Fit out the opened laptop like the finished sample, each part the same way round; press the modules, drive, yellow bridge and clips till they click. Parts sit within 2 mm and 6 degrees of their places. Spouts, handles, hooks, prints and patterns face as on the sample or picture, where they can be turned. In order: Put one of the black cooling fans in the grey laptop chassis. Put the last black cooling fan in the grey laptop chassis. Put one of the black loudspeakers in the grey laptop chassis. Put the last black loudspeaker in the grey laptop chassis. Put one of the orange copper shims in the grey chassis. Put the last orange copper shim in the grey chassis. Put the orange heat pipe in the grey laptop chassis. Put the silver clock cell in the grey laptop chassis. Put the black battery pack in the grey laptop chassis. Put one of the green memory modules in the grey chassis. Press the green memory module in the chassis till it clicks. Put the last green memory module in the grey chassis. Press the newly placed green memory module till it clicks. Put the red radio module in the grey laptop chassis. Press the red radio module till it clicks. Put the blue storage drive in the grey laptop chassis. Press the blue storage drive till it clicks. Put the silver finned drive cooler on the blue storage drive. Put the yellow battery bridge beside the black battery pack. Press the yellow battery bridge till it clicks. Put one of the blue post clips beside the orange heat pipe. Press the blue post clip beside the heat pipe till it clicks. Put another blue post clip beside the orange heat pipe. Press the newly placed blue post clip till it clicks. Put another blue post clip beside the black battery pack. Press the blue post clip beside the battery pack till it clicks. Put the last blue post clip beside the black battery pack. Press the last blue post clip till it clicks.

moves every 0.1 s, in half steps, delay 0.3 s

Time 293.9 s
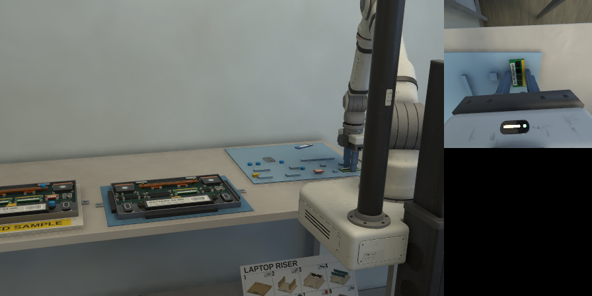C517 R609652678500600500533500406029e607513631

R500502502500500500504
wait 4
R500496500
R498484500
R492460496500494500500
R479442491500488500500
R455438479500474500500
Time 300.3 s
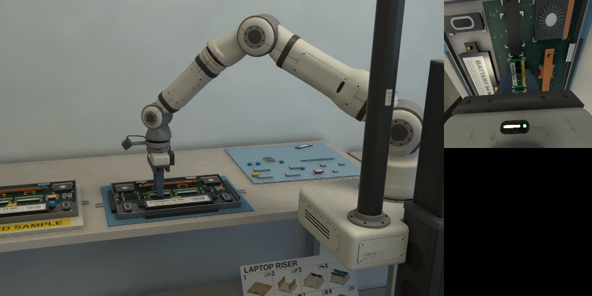C517 R456650613500600500472500596032e524532588

R502488500500500500484
hold
R500498500
hold
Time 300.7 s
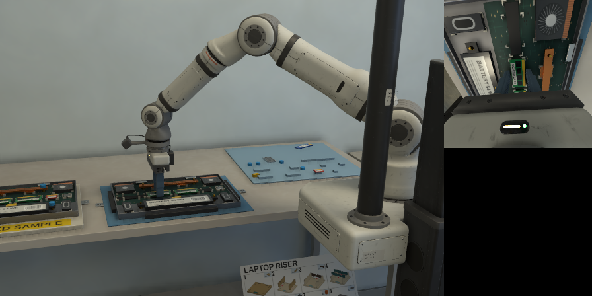C517 R456649613500600500472500596034e524531588

R500500500
R500502500
R500510500
R500518500
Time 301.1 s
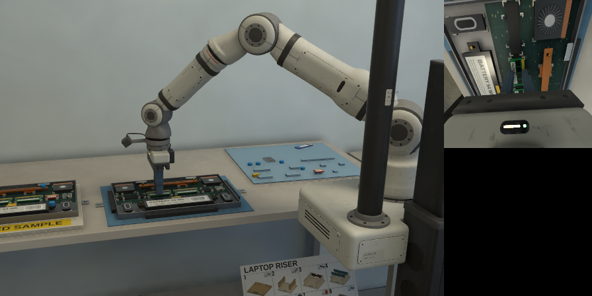C517 R456648613500600500472500596018e524531587

R500522500
R500534500500500500500
R500540500
R502542500
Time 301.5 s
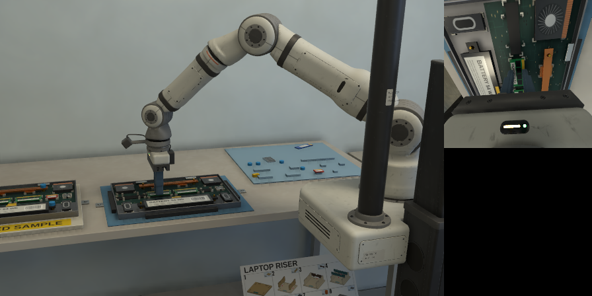C517 R456649613500600500472500596018e524532588

R500542500
hold
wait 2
R500534500
R500524500
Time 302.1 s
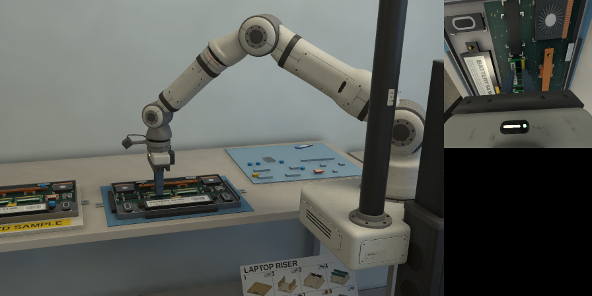C517 R456649613499600500472500596018e524532588

R502500500
R504474502500500500512
R519448509
R541436516
R570456530
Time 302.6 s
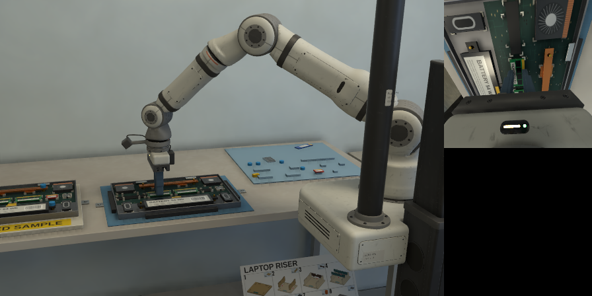C517 R456649613500600500472500596018e524532588

R595480541
R613494549500502500500
R621498553
R623500553
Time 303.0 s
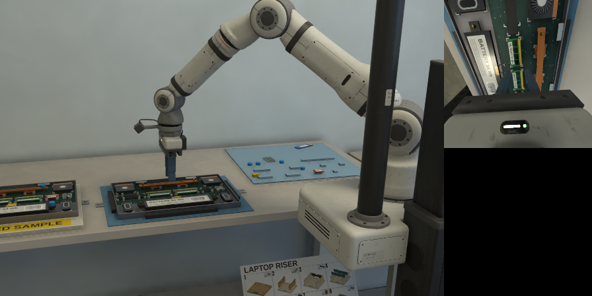C517 R467638618500600500472500596030e531521588

R623500553
R625500553500502498500
R625500555
R623500555
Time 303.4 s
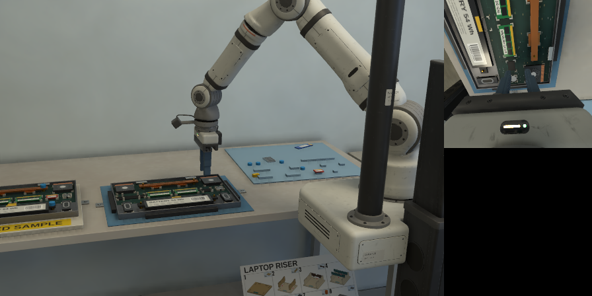C517 R492638629499600500473500596030e544511594

R623502553
R623500553
R623500555500502498500
R623500555
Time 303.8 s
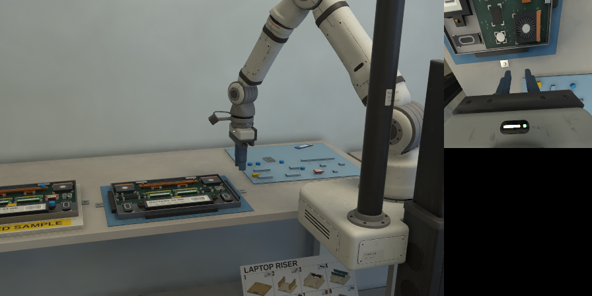C517 R519638641499600500474500596030e558505601

R623500555
R623500555
R623500555502502500500
R619504551
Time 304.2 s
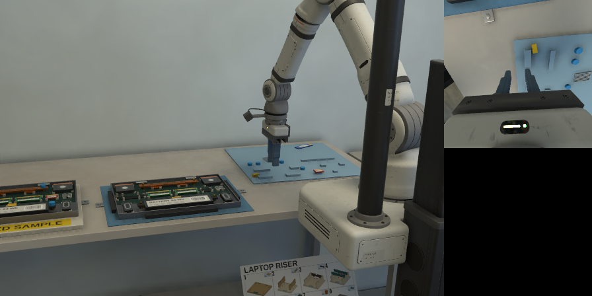C517 R545638652499600499474501597030e571501608

R609508548
R584516539
R558522527
R529518514
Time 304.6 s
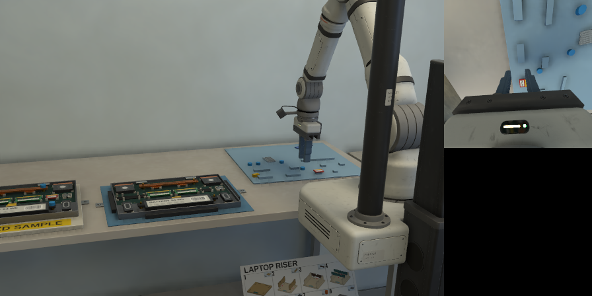C517 R570638663499600500475500597030e585501614

R510510505
R500504502
hold
hold
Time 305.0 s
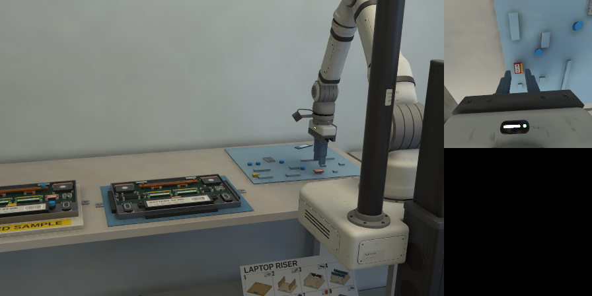C517 R581642668499600500475500597030e592503619

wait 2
R500502500
R500506500
R500516500
R500522500
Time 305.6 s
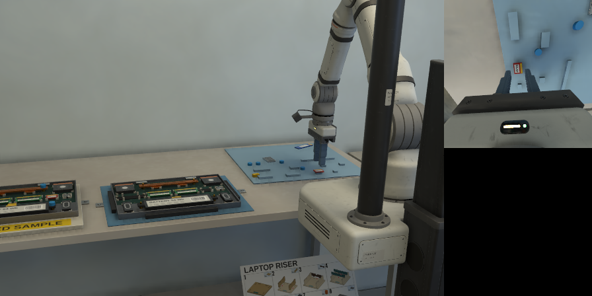C517 R581642668499600500475500597030e592504620

R500526500
R500526500
R500518500
R500510500
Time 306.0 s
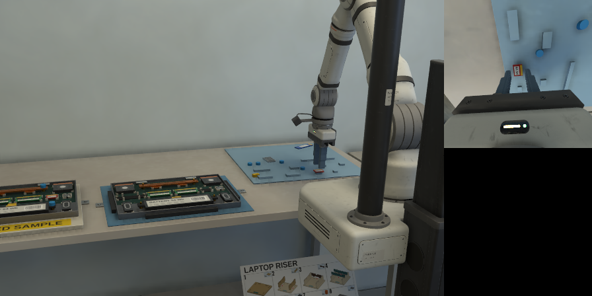C517 R581645668499600500475500597030e591506622

hold
hold
R500500500498500500485
hold
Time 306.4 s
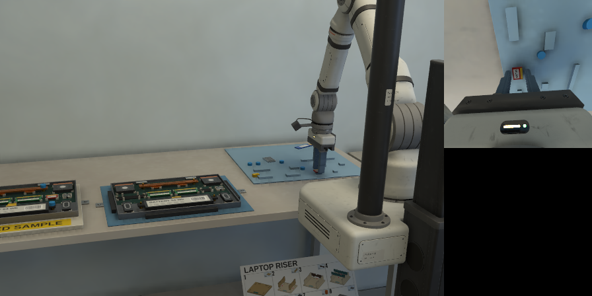C517 R581649668499600500475500597030e591508625

R500500498500500500500
hold
hold
hold
